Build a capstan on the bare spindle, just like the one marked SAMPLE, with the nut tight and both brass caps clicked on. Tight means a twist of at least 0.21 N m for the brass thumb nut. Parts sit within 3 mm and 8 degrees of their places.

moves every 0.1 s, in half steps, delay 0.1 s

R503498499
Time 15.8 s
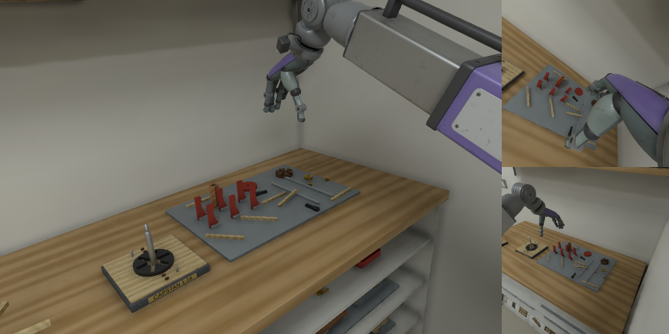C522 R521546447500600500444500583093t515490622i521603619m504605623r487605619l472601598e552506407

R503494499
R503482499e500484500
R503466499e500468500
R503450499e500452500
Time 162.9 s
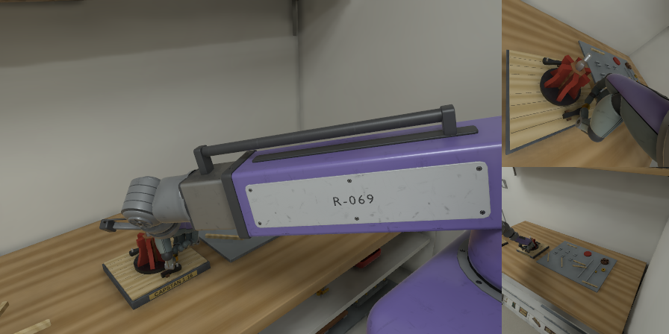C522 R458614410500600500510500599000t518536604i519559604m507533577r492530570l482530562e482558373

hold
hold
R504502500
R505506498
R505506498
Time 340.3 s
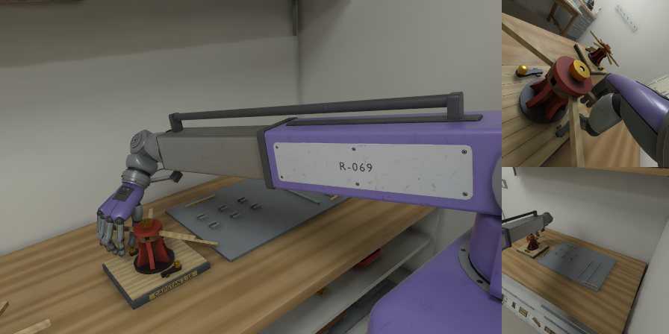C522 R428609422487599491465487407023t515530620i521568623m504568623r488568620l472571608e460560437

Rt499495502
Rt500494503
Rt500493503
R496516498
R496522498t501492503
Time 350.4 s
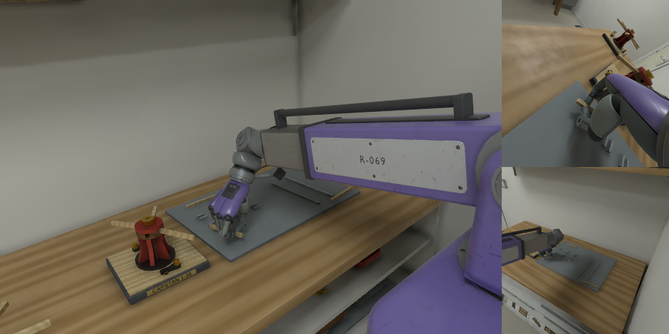C522 R488619437496600508439504421000t518538603i519556603m507532571r492528565l483531557e517562437

R501500498500500500500
hold
R502498501
hold
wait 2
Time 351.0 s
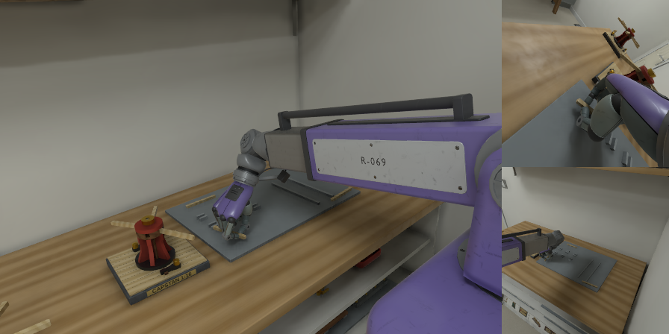C522 R489620438496600508439504421000t518538603i519556603m507532571r492528565l483531557e518563437

hold
hold
R500500500
hold
hold
R501498498
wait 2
R501506498499500502500
R501512498
R501516498
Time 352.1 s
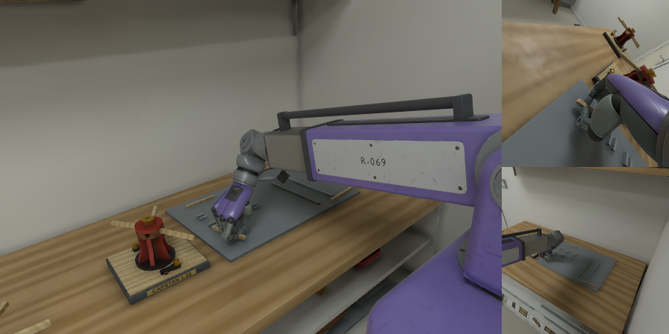C522 R489620437496600508439503421000t518538603i519556603m507532571r492528565l483531557e518564437

R503514499
R503508499
Rt499503497i501496498m500501499r500501498
hold
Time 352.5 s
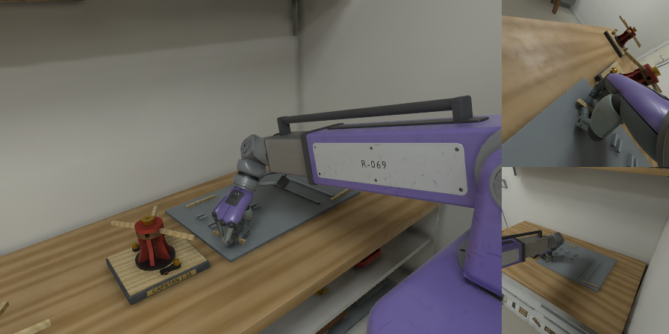C522 R489623437495600507439503421000t518538603i519556603m507532571r492528565l483531557e518566437

hold
Rt500501499i500498500r500500499
Rt501500500i499500500m500499501r500499500
Rt501499500
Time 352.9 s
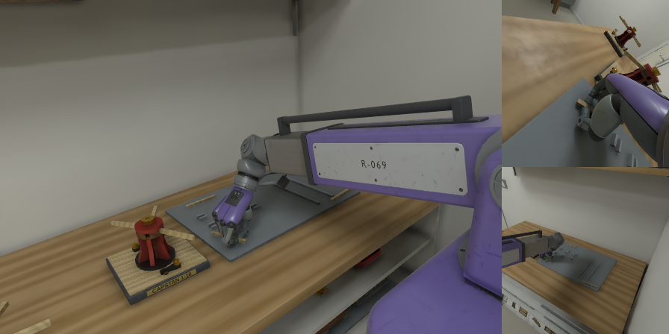C522 R489623437495600507439503421000t517538603i520556603m507533570r492529564l483531556e518566437

Rt500499500i500501500
Rt500498500
Rt500498500i500502501
Rt500494501i499506502r500500501
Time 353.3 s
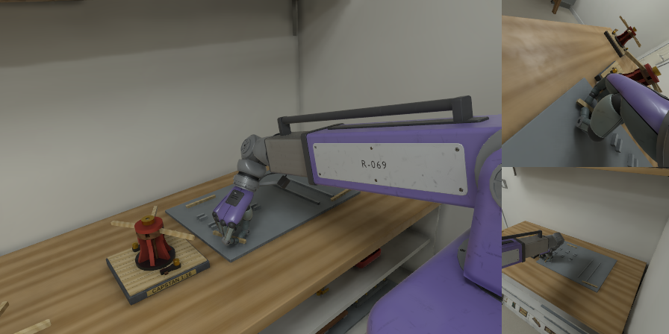C522 R489623437495600507439503421000t518537603i519557602m507532571r492528565l483531557e518566437

Rt499492502i498510503m500500505r500500503l500500502
Rt500492503i498511504m499502510r499502508l500500505
Rt500495501i498510504m499502508l499500507
Rt500497500i498508504r499502508l500500510
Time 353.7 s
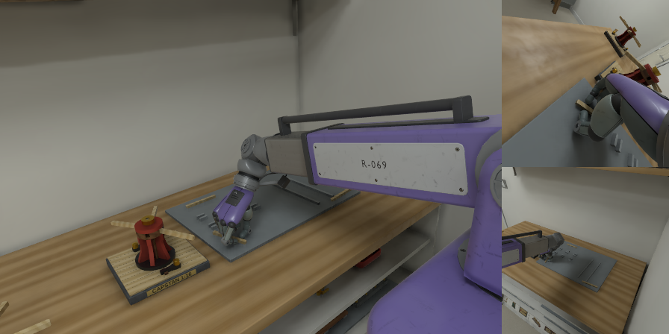C522 R489623437495600507439503421003t517529604i519562603m507532576r492528569l483531559e518566437

R502502501t500500499i499505503m500503507r500502506l499501509
Rt500502499i499501502
Rt500505498i500498500m500501502r500500498l500501501
Rt500505499i500496500m500498496r500499496l502499496
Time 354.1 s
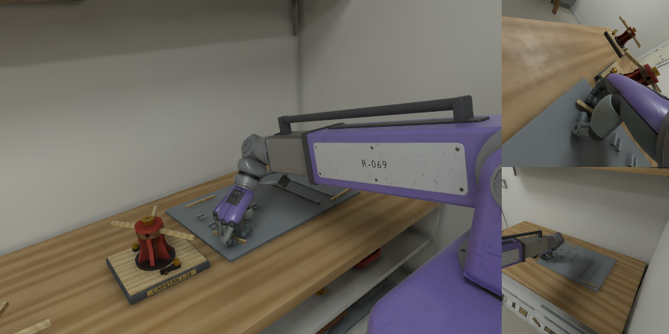C522 R489623437495600507439503421006t517528604i518564603m506535585r491531578l482532569e518566437

Rt500505499r500499496l502500496
Rt500500501i499503502m500501503r500500502l500501502
R502498501i499505503r500501503l500501502
R502482501i499506503m500501503l500501502
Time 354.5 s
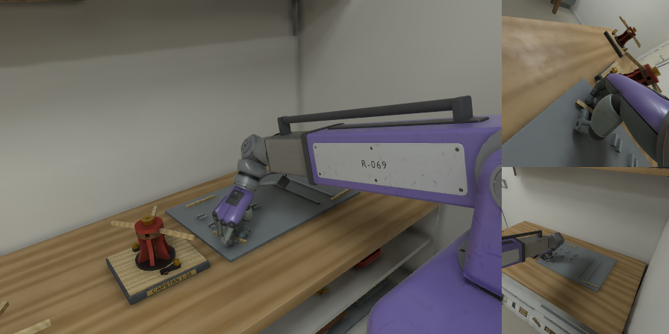C522 R489623437495600507439503421000t517533603i519560602m507534581r492530574l483531566e518566437

R497466501i499506503m500501502l500501502
R484466510493500497500i500502501l500500503
R473478521486498492500i500499500l500500502
R478490519488498492500i500498499
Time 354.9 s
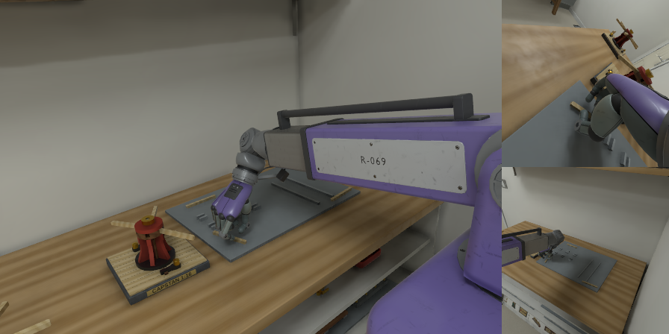C522 R488618438496600506439502421005t517532604i518567606m507536586r492532578l482532569e517562438

R492496507
R500498500498500499500
R503498499
hold
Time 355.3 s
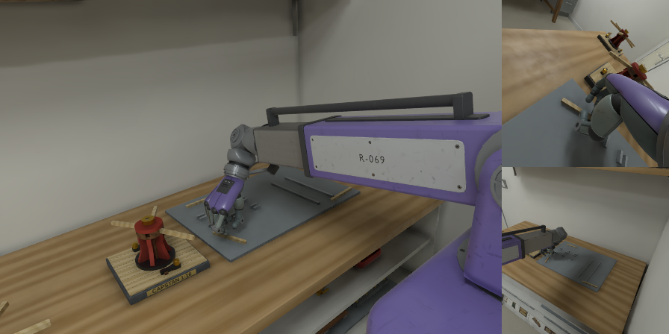C522 R485617440500600500440500420004t517531604i518565605m507536587r492532578l482532570e512562443

R503498499
hold
hold
R503512499500492500500
R503524499500486500500
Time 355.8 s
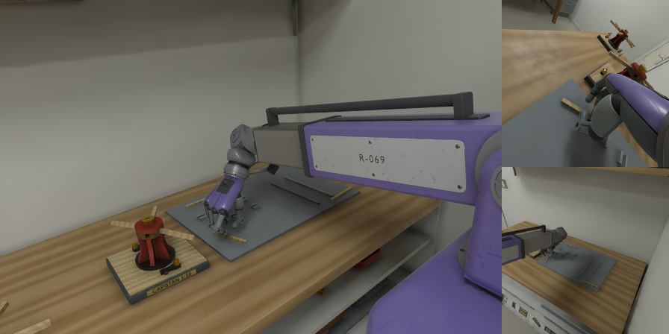C522 R485617440500600500440500420004t517531604i518565605m507536587r492532578l482532570e512562444

R502532501
R502528501500496500500
R502518501
hold
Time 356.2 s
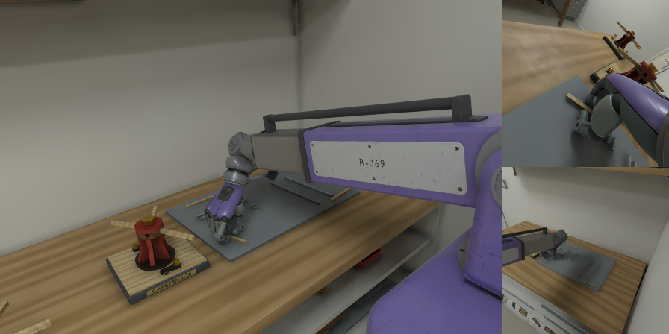C522 R485623440500600500445500417004t517531604i518565605m507536587r492532578l482532570e511567445

Rt500501500i500500501
Rt500504500i500497501
hold
Rt500504500
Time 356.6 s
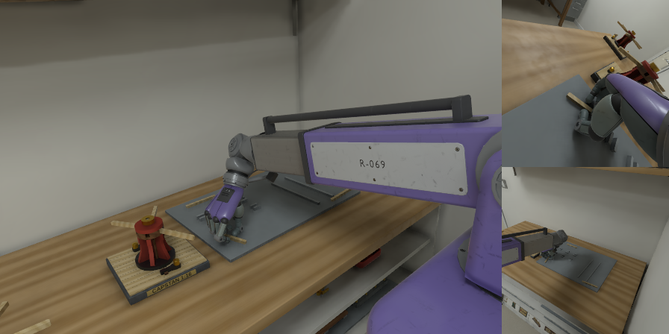C522 R485623440500600500445500417001t517533604i518563604m507536587r492532578l482532570e510567445

Ri500496500
hold
Rt500502500i500496500
Rt500502501i500496500
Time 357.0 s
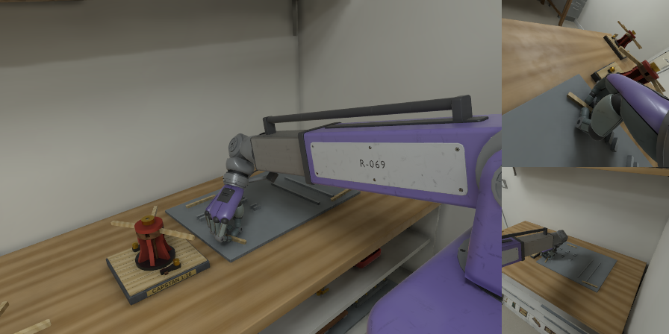C522 R485623440500600500445500417000t517537603i519559603m507536587r492532578l482532570e510567445

Ri500501501
Rt500500499i500499500m500500499
Rt501502498i501497498m500499496r500499496l501499497
Rm500498496l501499496
Rt501504499i501496499m500498496r500499496l502499496
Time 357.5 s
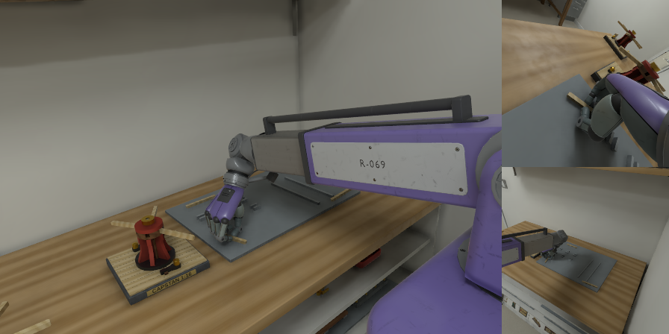C522 R485623440500600500445500417000t518537603i519557603m507536585r492531577l482532569e510567445

R503502499m500498496r500499496l502500496
Ri500496499m500498496r500499496l501500496
Rm500499496r500499496l501499496
Rm500499496r500499496l500499496
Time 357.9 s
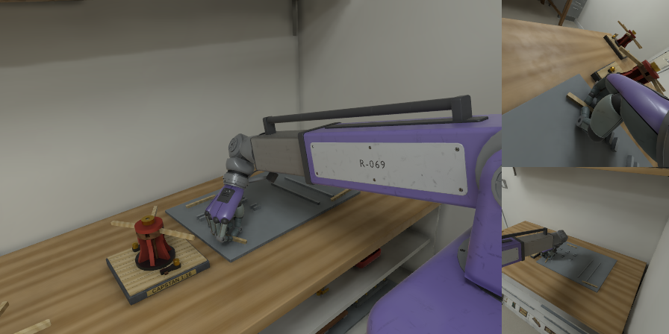C522 R485623440500600500445500417000t518538603i520557603m507533580r492530573l484531563e510567445

Rm500499496r500499496l500500496
R502496501m500499496r500499496
R502484501m500499496r500499496
R501472498t500504498m500500497r500500496l500500499
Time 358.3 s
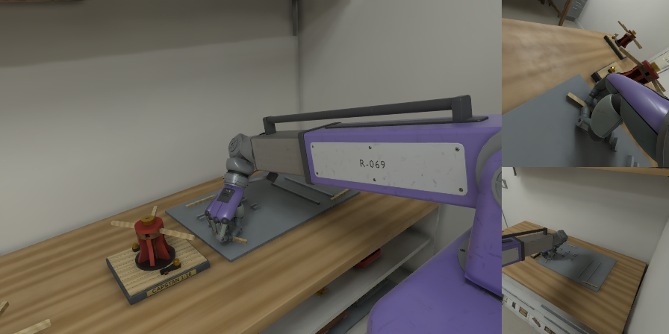C522 R485623440500600500445500416000t518538603i519557603m507532575r492529568l483531558e510567445

R501464498
R503472499m500501498r500500497
R502484501
hold
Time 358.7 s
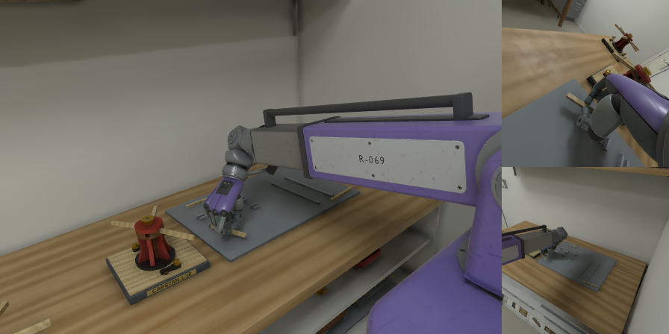C522 R485618440500600500445500417000t517538603i519557603m507532572r492529565l483531557e511562444

hold
hold
R496488485500506500500
R489474466500512500500
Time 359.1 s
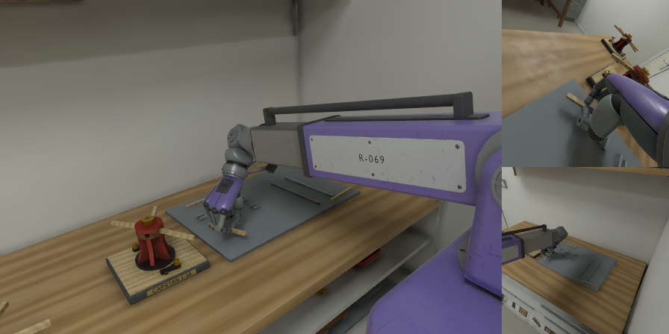C522 R485617440500600500445500417000t517538603i519557603m507532571r492528565l483531557e511562445

R476452438502524501500
R463432417503534499500
R456422405501542498500
R450424402501546498500
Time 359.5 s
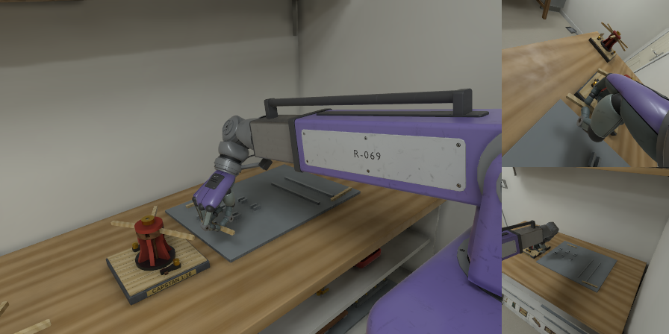C522 R479607427501600501430502428000t517538603i519557603m507532571r492528565l483531557e510554432

R437438403500552500500
R423452403502558501500
R408466414501562498500
R398480425501562498500
